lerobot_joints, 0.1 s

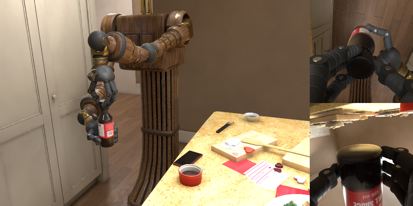R joints 39 -15 33 -93 46 -18, 740 136 137, 51 85 -10, -86 52 0, 52, tips 0 -36 144, 23 34 146, 0 33 146, -23 33 146. L joints 70 -9 40 -3 -109 103, 744 139 294, 0 0 -100, 10 -99 0, 32, tips 0 24 145, 23 -9 146, 0 -25 146, -23 -10 146. Torso joints 936. Camera 1602 759 597, -87 -40 -29, -41 91 -3
{"right_j1.pos": 39.0, "right_j2.pos": -15.2, "right_j3.pos": 32.5, "right_j4.pos": -93.3, "right_j5.pos": 46.0, "right_j6.pos": -18.3, "right_grip.pos": 41, "right_thumb_x.pos": 0.0, "right_thumb_y.pos": -36.2, "right_thumb_z.pos": 144.5, "right_index_x.pos": 23.0, "right_index_y.pos": 33.7, "right_index_z.pos": 145.9, "right_middle_x.pos": 0.0, "right_middle_y.pos": 33.2, "right_middle_z.pos": 146.2, "right_ring_x.pos": -23.0, "right_ring_y.pos": 32.8, "right_ring_z.pos": 145.8, "left_j1.pos": 69.6, "left_j2.pos": -8.8, "left_j3.pos": 39.6, "left_j4.pos": -3.3, "left_j5.pos": -109.4, "left_j6.pos": 103.1, "left_grip.pos": 25, "left_thumb_x.pos": 0.0, "left_thumb_y.pos": 24.2, "left_thumb_z.pos": 144.6, "left_index_x.pos": 23.0, "left_index_y.pos": -8.9, "left_index_z.pos": 145.9, "left_middle_x.pos": 0.0, "left_middle_y.pos": -25.3, "left_middle_z.pos": 145.9, "left_ring_x.pos": -23.0, "left_ring_y.pos": -10.3, "left_ring_z.pos": 145.9, "t1.pos": 936.2}

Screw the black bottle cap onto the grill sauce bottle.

{"right_j1.pos": 38.9, "right_j2.pos": -15.2, "right_j3.pos": 32.9, "right_j4.pos": -93.4, "right_j5.pos": 46.1, "right_j6.pos": -18.0, "right_grip.pos": 29, "right_thumb_x.pos": 0.0, "right_thumb_y.pos": -12.0, "right_thumb_z.pos": 138.4, "right_index_x.pos": 23.0, "right_index_y.pos": 19.0, "right_index_z.pos": 142.7, "right_middle_x.pos": 0.0, "right_middle_y.pos": 18.4, "right_middle_z.pos": 142.7, "right_ring_x.pos": -23.0, "right_ring_y.pos": 19.0, "right_ring_z.pos": 142.5, "left_j1.pos": 69.4, "left_j2.pos": -8.7, "left_j3.pos": 39.9, "left_j4.pos": -2.8, "left_j5.pos": -109.4, "left_j6.pos": 77.6, "left_grip.pos": 14, "left_thumb_x.pos": 0.0, "left_thumb_y.pos": 1.6, "left_thumb_z.pos": 135.1, "left_index_x.pos": 23.0, "left_index_y.pos": -0.4, "left_index_z.pos": 142.2, "left_middle_x.pos": 0.0, "left_middle_y.pos": -11.2, "left_middle_z.pos": 141.8, "left_ring_x.pos": -23.0, "left_ring_y.pos": 0.9, "left_ring_z.pos": 142.1, "t1.pos": 936.3}
